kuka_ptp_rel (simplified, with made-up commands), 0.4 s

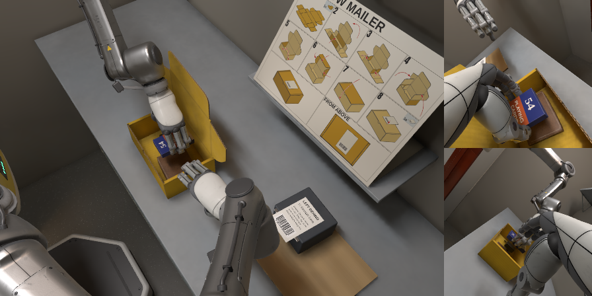R joints 55 90 -71 120 156 -42 -99, 458 -259 973, 12 42 -90, -12 91 41, 104, tips 8 -16 130, 25 118 131, 7 119 132, -11 120 128. L joints 100 39 -125 117 47 -5 36, 496 -30 908, 1 0 -100, 5 100 0, 53, tips 13 -14 134, 25 -83 135, 6 -84 135, -11 -84 131. Torso joints 754. Base. Camera 258 -652 1772, 32 49 -81, 82 -57 -2

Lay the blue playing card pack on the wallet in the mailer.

R: PTP_REL {A1 -0.05, A2 0.02, A3 0.02, A4 -0.03, A5 0.05, A6 -0.04, A7 -0.09}
L: PTP_REL {A1 -7.68, A2 -1.94, A3 2.09, A4 -4.29, A5 -3.04, A6 -2.03, A7 -1.70}
L: GRIP(38.2)
